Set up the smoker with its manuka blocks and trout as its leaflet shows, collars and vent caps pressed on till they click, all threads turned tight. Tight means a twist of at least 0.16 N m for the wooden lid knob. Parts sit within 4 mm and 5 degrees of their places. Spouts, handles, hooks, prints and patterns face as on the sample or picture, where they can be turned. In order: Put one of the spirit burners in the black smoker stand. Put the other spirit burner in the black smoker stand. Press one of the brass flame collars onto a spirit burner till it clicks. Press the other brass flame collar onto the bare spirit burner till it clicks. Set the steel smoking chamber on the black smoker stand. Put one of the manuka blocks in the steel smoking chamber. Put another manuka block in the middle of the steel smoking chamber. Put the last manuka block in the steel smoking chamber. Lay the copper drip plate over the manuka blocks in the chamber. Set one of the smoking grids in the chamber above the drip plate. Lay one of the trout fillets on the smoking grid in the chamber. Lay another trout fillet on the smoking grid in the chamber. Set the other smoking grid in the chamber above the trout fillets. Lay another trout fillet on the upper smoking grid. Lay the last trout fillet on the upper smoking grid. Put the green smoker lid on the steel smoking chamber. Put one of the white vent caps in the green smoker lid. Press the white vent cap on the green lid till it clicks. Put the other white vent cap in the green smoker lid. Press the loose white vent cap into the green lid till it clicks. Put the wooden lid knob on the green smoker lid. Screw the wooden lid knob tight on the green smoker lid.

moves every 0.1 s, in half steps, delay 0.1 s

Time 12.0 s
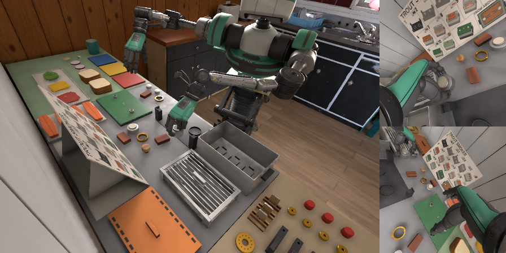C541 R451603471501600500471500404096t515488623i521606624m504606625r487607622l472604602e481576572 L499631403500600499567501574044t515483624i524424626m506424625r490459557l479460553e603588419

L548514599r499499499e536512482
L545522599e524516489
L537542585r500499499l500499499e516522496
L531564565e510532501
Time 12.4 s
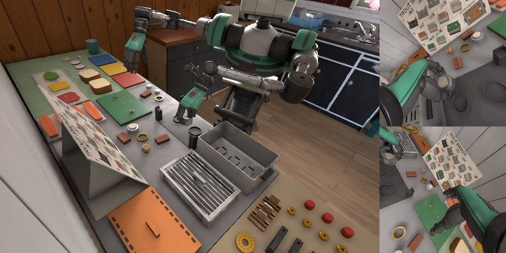C541 R451603471501600500471500404096t515488623i521606624m504606625r487607622l472604602e481576572 L509636423500600499567501574044t515483624i524424626m506424625r490458556l478459552e608591416

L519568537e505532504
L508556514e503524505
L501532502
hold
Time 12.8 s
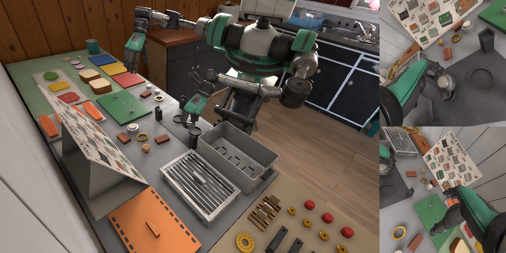C541 R451603471501600499471500404096t515488623i521606624m504606625r487607622l472604602e481576572 L511647427500600500567500574044t515483624i524424626m506424625r490458556l478458551e609596417

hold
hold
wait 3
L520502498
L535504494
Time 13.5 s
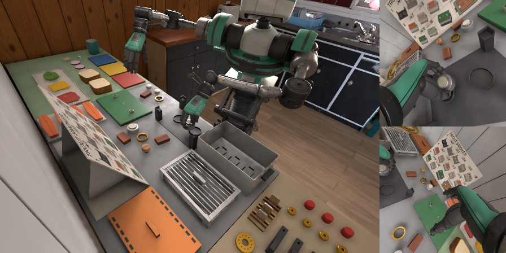C541 R451603471501600500471500404096t515488623i521606624m504606625r487607622l472604602e481576572 L512648427500600500567500574044t515483624i524424626m506424625r490458556l478458551e611596416

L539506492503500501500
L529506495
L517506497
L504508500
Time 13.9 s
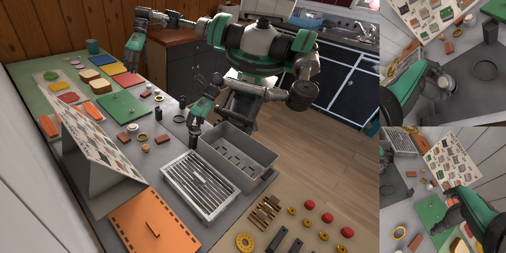C541 R451603471501600500471500404096t515488623i521606624m504606625r487607622l472604602e481576572 L518649426500600501567499574044t515483624i524424626m506424625r490458556l478458551e617597414

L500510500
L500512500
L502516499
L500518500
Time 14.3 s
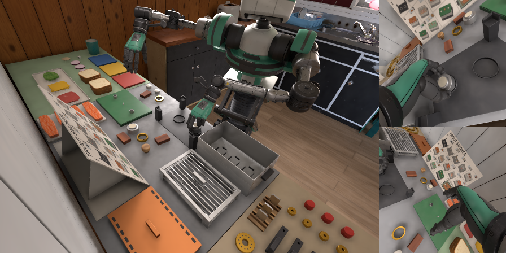C541 R451603471501600500471500404096t515488623i521606624m504606625r487607622l472604602e481576572 L518652426500600501567499574044t515483624i524424626m506424625r490458556l478458551e617599414

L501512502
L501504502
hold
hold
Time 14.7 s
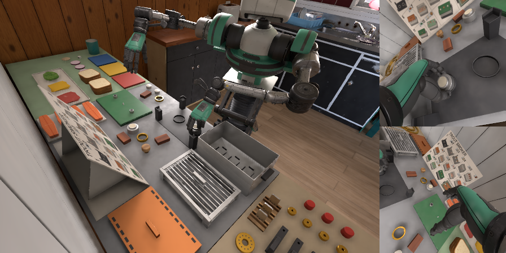C541 R451603471501600500471500404096t515488623i521606624m504606625r487606622l472604602e481576572 L518653426500600501567499574044t515483624i524424626m506424625r490458556l478458551e617599415

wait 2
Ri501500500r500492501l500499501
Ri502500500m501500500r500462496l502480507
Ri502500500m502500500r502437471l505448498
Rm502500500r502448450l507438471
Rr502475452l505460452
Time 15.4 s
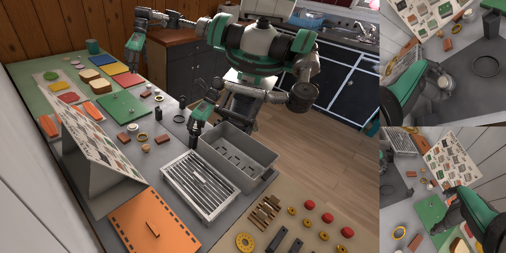C541 R451603471501600500471500404096t515488623i523606624m506606625r489544593l477551599e481576572 L518653426500600501567499574044t515483624i524424626m506424625r490458556l478458551e617599415

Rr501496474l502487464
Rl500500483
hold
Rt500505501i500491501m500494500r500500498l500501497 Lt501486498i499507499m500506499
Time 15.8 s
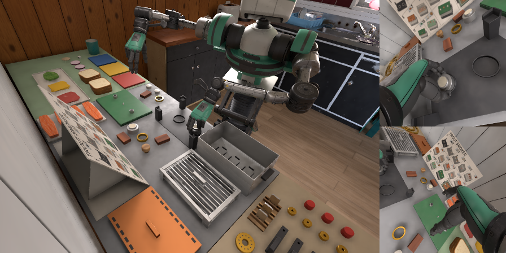C541 R451603471501600500471500404096t515488623i523606624m506606625r490540567l478538561e481576572 L518653426500600501567499574044t515483624i524424626m506424625r490458556l478458551e617599415

Rt500511501i500486501m500489500 Lt499500500i500501500m500501500
Rt500511501i501486500m500488500r500500499 Lt500501500i500499500m500499500
Rt500513500i501490500m500488500 Lt500501500i500498500m500499500
Rt500505500m500495500 Lt500502500i500498500m500498500
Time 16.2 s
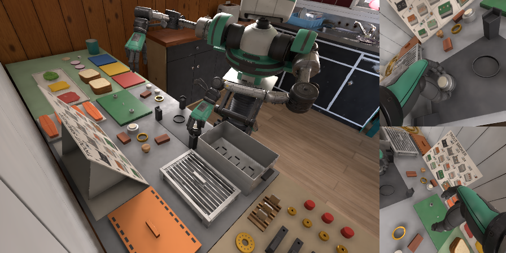C541 R451603471501600500471500404075t515501624i524589625m506593625r490540566l478539560e481576572 L518654426500600501567499574048t515485624i524422626m506422625r490458556l478458551e617600415

Rt500505500i500498500m500495500 Lt500502500i500498500m500498500
Rt500505500i499497500 Lt500508500i500493500m500491500r500500503l500501503
Rt500518500i499492500m500492499r500501498l501500498 Li500493500m500489500r500501504
Rt500504500i500499500m500498500r500501500l501500500 Lt500505500m500494500r500502507l501502506
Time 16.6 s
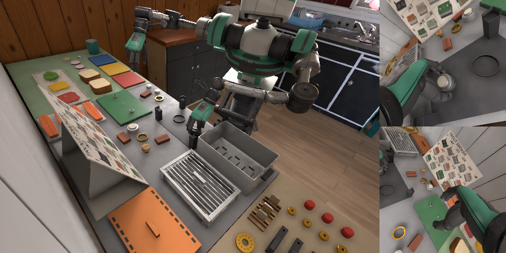C541 R451603471501600500471500404060t515510624i523584625m506587625r490540566l478539559e481576572 L518654426500600501567499574062t515491625i524416626m506414625r490458559l478459553e617600415

Rt500497500i500503500r500500501
Rl500500501 Lm500502500r500501504l500500503
Ll500500502
Rt500498500 Lr500500502
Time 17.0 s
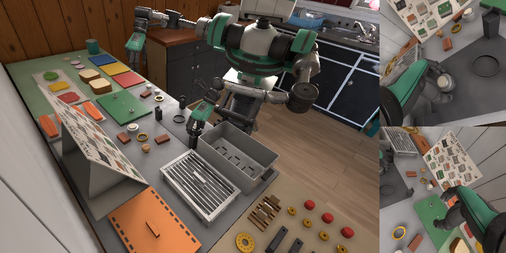C541 R451603471501600500471500404064t515508625i523586625m506586625r490540566l479539560e481576572 L518654426500600501567499574065t515493625i524414626m506413625r490460564l478460558e617600415

hold
R499508491500506500500 L500486500l500500501
R498524476500520500500 L500462500e499478494
R496542456500536500500 L501432497e501466490
R495558436501548502500 L506406494e505458488
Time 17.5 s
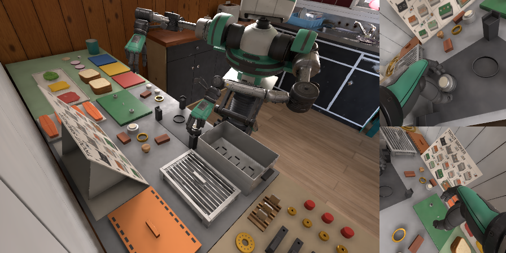C541 R450606468501600499462500407065t515507625i523586625m506586625r490540566l479539560e478585567 L518649426500600501567499574065t515493625i524414626m506414625r490460566l478461559e617596414

R496566424501556502500 L523398487e519456485
R495568420501560502500 L545408474500502500500e544458480
R495570420501562502500 L568428461
R495570420501562502500 L585450451500502500500
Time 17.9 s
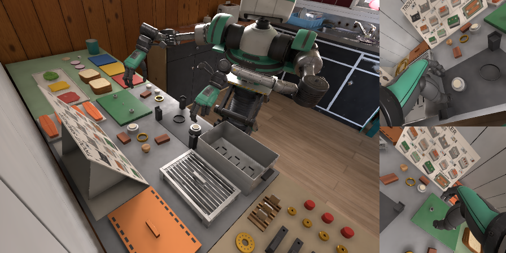C541 R449620453502600500429501430065t515507625i523586625m506586625r490540566l479539560e477602547 L525629422499600501567500574065t515493625i524414626m506414625r490460566l478461559e625588410

R495570420501562502500 L595466448
R495570420501562502500 L596474447499502498500
R495570422501560502500 L596476447501504497500e606484504
R493570423501560502500 L596476447
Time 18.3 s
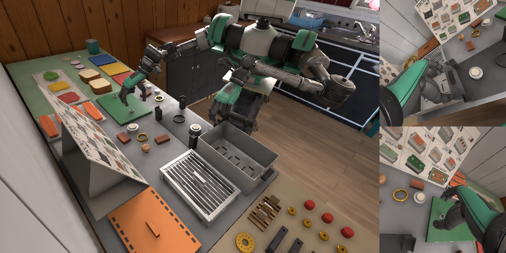C541 R447637434502600500404502472065t515507625i523587625m506586625r490540566l479539560e481611523 L547621410500600501569500573065t515493625i524414626m506414625r490460566l478461559e647586408

R494562434500552504500 L596474447500502500500
R498548448500540504500 L596476447500502500500
R498528469499526503500 L596474447
R498512488 L595474448499502498500
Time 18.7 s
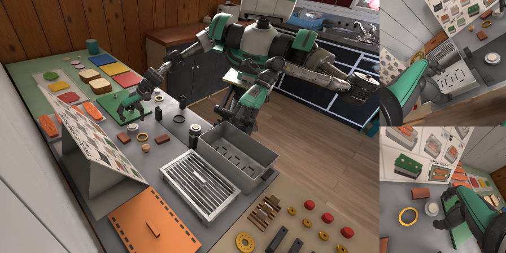C541 R447646423501600499400501500065t515507625i523587625m506586625r490540566l479539560e489612506 L564617400499600501570500572065t515493625i524414626m506414625r490460566l478461559e669583414

L595474448499504498500
R499500503 L595474448
L596474447
L595476445500502500500
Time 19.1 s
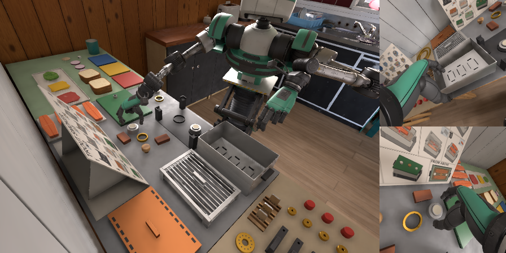C541 R447647423501600499400501503065t515507625i523587625m506586625r490540566l479539560e489612505 L584611389500600500571500570065t515493625i524414626m506414625r490460566l478461559e686581424

R500500500 L595476445
L595476448500502500500
L595474448499502498500
L595474448499502498500
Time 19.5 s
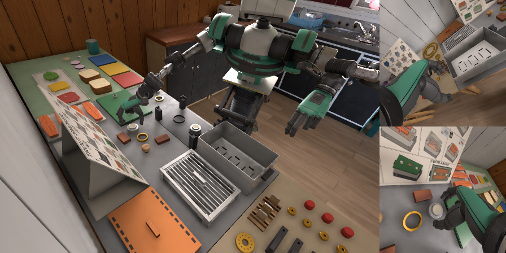C541 R447647423501600499400501503065t515507625i523587625m506586625r490540566l479539560e489612505 L604607377500600500572500569065t515493625i524414626m506414625r490460566l478461559e696578434

L584478454500502500500
L565484465500502500500
L540490477
L517494490
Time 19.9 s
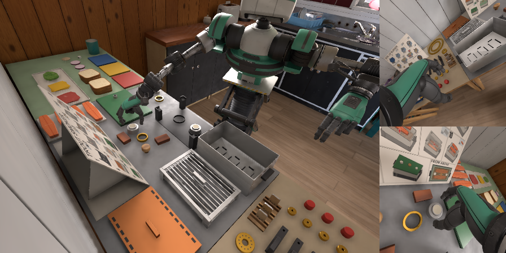C541 R447647423501600499400501503065t515507625i523587625m506586625r490540566l479539560e489612506 L620602368500600500573500568065t515493625i524414626m506414625r490460566l478461559e700577438

hold
hold
L498500501
hold
hold
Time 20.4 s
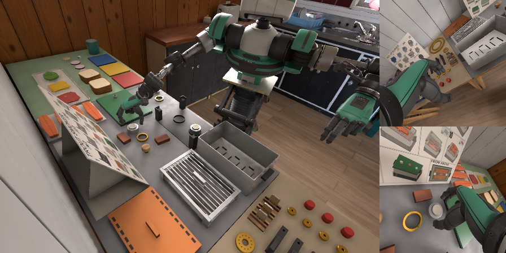C541 R447647423501600499400501503065t515507625i523587625m506586625r490540566l479539560e489612506 L621602368500600500573500568065t515493625i524414626m506414625r490460566l478461559e700577438

hold
R501508497
R501516495
R502522496
R502522499500502500500
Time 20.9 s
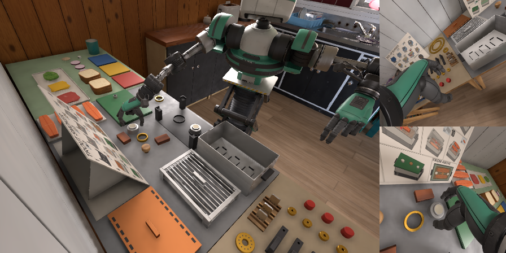C541 R447650422501600499400501503065t515507625i523587625m506586625r490540566l479539560e490613505 L621602368500600500573500568065t515493625i524414626m506414625r490460566l478461559e700577438

R501524502
R500524500
R500516500
hold
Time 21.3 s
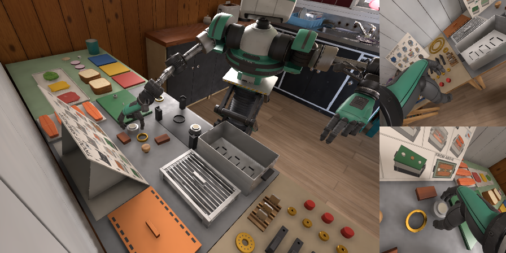C541 R447655422501600499400501504065t515507625i523587625m506586625r490540566l479539560e491614505 L621602368500600500573500568065t515493625i524414626m506414625r490460566l478461559e700577438

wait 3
Rt500502500i500497500m500497500
Rt500505500i500495500m500495500
Rm500495500
Rt500504500i500495500m500495500
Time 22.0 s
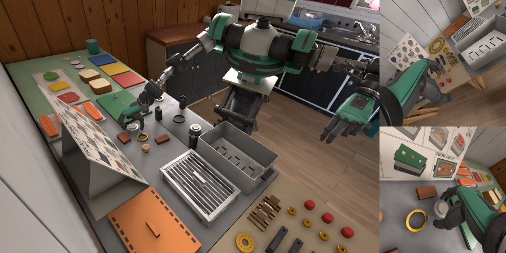C541 R447655422501600499400501504056t515511625i523582625m506582625r490540566l479539560e491614505 L621602368500600500573500568065t515493625i524414626m506414625r490460566l478461559e700577438

Rt500504500i500495500m500495500
Rt500504500i500495500m500495500
Rt500504500i500495500m500495500
Rt500504500i500495500m500495500
Ri500498500m500498500
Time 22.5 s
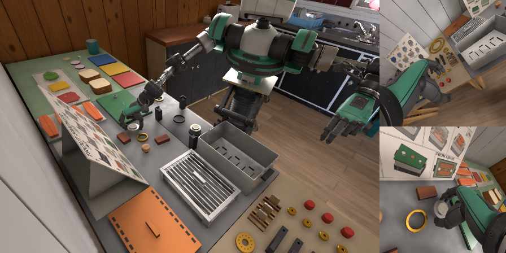C541 R447655422501600499400501504047t515514625i523576626m506576626r490540566l479539560e491614505 L621602368500600500573500568065t515493625i524414626m506414625r490460566l478461559e700577438

Rt501515498i500495499m500495498r500500497l500500498
Rt502525495i499490498m500491497l501500497
Rt502526494i499488497m500488496r500500497
R500494500t502527494i499485497m500486496r500500497l501501497
R500476500t501526494r500500497
